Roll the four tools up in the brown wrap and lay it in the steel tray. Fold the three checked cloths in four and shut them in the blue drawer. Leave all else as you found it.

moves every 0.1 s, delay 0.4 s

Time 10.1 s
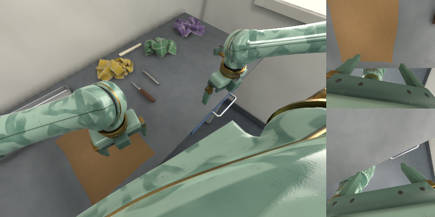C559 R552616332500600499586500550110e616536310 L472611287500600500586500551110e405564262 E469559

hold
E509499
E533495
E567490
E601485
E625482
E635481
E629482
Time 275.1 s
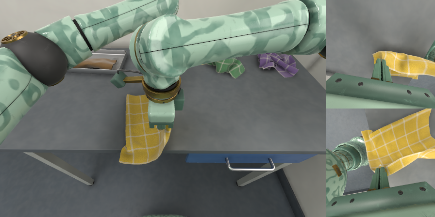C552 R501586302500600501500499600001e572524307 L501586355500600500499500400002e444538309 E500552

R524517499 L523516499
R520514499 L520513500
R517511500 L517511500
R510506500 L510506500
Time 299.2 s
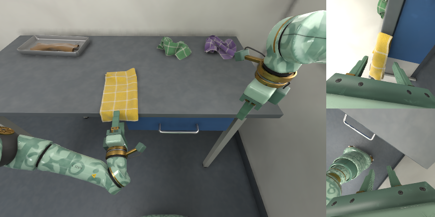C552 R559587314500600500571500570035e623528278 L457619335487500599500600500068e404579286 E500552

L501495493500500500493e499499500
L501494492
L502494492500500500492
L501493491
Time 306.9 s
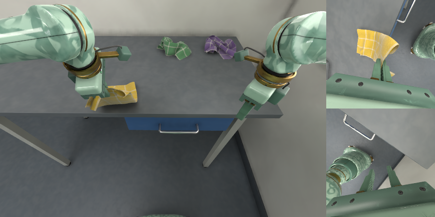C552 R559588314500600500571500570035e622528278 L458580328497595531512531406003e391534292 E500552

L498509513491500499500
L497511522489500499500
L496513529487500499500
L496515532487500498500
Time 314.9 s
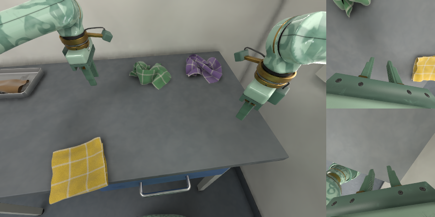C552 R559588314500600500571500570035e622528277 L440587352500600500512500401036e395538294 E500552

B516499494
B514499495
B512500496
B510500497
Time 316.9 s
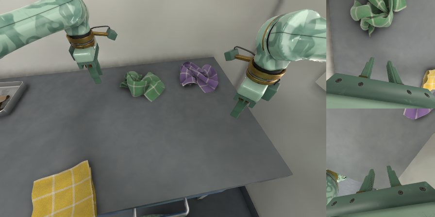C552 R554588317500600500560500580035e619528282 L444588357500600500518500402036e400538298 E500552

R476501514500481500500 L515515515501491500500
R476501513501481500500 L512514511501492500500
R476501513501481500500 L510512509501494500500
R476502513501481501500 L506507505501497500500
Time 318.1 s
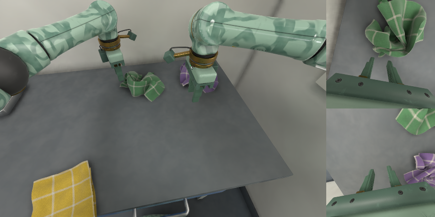C552 R524591335500600499480501598035e591535303 L456599371500600500542500409036e423543307 E500552

R477507513501481500500
R477506512500482500500
R480506511500483500500
R488503507501489501500
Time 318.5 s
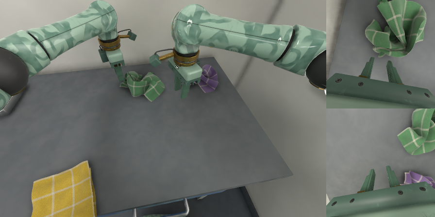C552 R514594340501600500453501588032e580539306 L456599371500600500542500409036e423543307 E500552

R496501502
hold
hold
L499507499500502500496
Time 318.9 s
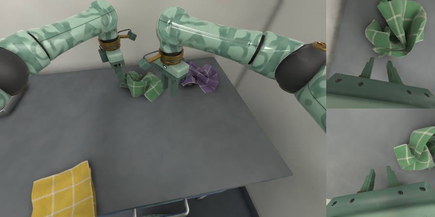C552 R506596345501600499432501574032e568543308 L456599371500600500542500409036e423543307 E500552

L499514499500504500490
L498518499500506500500
L499516500500506500500
L499514499
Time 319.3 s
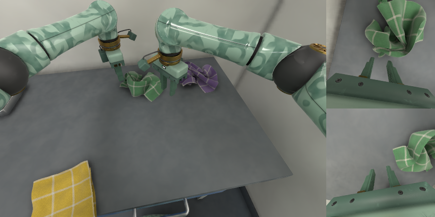C552 R505597346500600500431500573032e568544308 L456599371500600500542500409033e423543307 E500552

L500511499
L500510499
L500510500
L500509500
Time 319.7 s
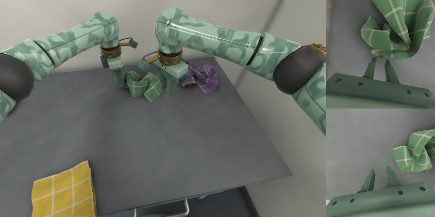C552 R505597346500600500432500573032e568544308 L456606371500600500535500406026e423547307 E500552

L500509500
hold
L500502499
hold
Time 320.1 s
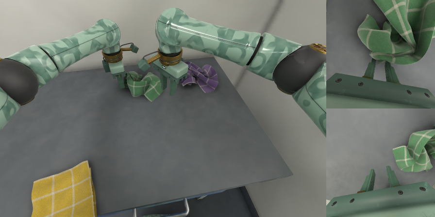C552 R505597346500600500432500573032e568544308 L456611371500600500535500406026e424549307 E500552

L500499499500500500474
hold
L500499500
hold
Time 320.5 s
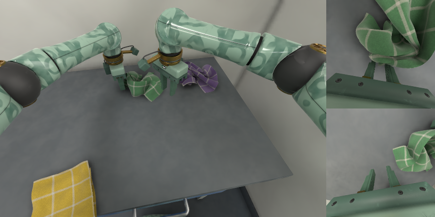C552 R505597346500600500432500573032e568544308 L456613371500600500535500406026e425551306 E500552

hold
hold
hold
hold
hold
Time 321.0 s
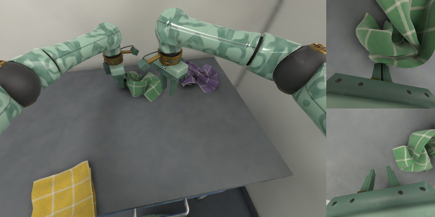C552 R505597346500600500432500573032e568544308 L456613371500600500535500406002e425551306 E500552

hold
L496495498
L492492495501499500500
L488493493500494500500
L485497492500489500500
L483498492500486500500
L483498491500485500500
L483498491499485499500
L483498491499485499500
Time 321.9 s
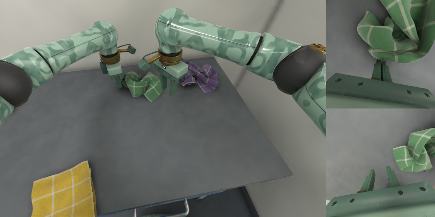C552 R505597346500600500432500573032e568544308 L453611370500600500538500407002e420550306 E500552

L483498491500485500500
L484498492500486500500
L490499495500491500500
L497499498
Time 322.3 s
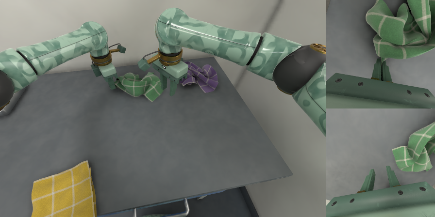C552 R505597346500600500432500573032e568544308 L446610367500600500556500417002e412549303 E500552

hold
hold
hold
L500499499500499500500
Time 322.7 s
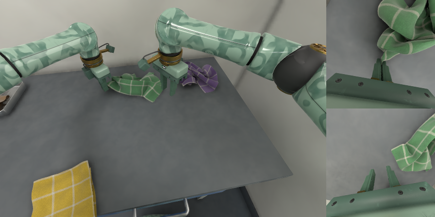C552 R505597346500600500432500573032e568544308 L440610364500600500570500429002e406548300 E500552

R495501502500498500500
R486505505500496500500
R477509508500493500500 L499500500
R473511510500492500500
R473512511501492500500
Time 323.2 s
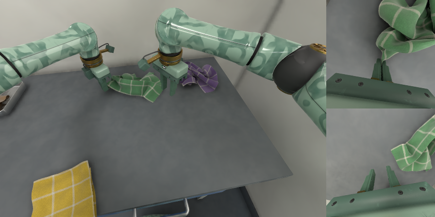C552 R505597346500600500432500573032e568544308 L440610364500600500571500429002e406548300 E500552

R474514511501493500500
R478516509501495500500
R485519506
R492520503
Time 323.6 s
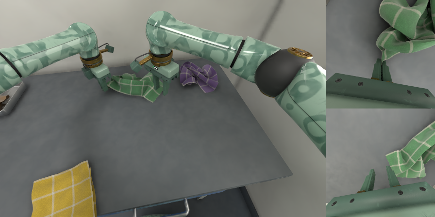C552 R497600349500600499426500567032e557546308 L440610364500600500571500430002e406548300 E500552

R497520501
R500516500
R500510500
R500506500
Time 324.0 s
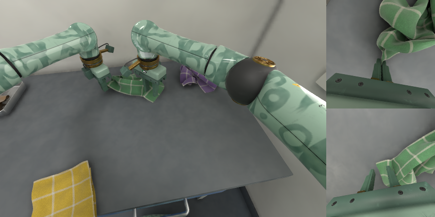C552 R488607353500600499421501561032e544549306 L440610364500600500571500430002e406548300 E500552

R500504500
R500504500
R500504499
R500503499500500500497
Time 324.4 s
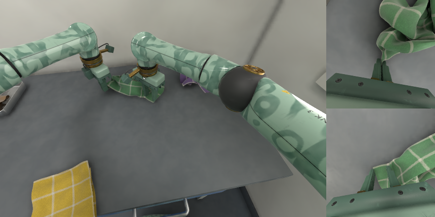C552 R488613353500600500421500561032e541553304 L440610364500600500571500430002e406548300 E500552

R501503500500500500496
hold
hold
hold
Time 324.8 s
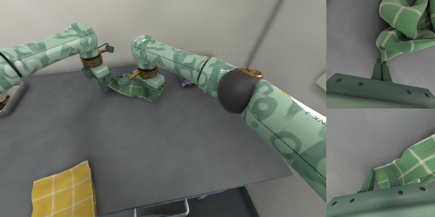C552 R487615353500600500421500561032e541554304 L440610364500600500571500430002e406548300 E500552

hold
R501502499499500499497
hold
hold
hold
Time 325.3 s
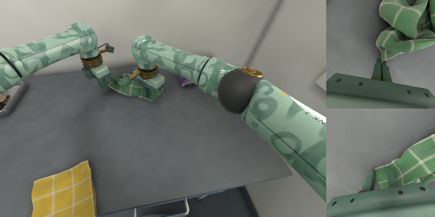C552 R487615354499600501421499561028e541554304 L440610364500600500571500430002e406548301 E500552

R501503499500500499495
hold
hold
hold
